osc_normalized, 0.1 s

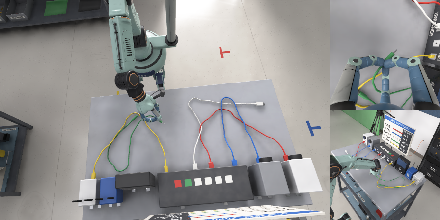R 507 94 49, 38 37 -84, 90 -34 26, 1, tips 0 -9 133, 5 3 129, -8 7 134. Base. Camera 846 165 948, -39 -3 -92, 8 99 -7

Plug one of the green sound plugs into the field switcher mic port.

[0.104, 0.050, 0.055, -0.023, 0.019, -0.101, 1.00, 0.000, 0.000, 0.000, 0.000, 0.000, 0.000, 0.000, 0.000, 0.000, 0.000, 0.000, 0.000]
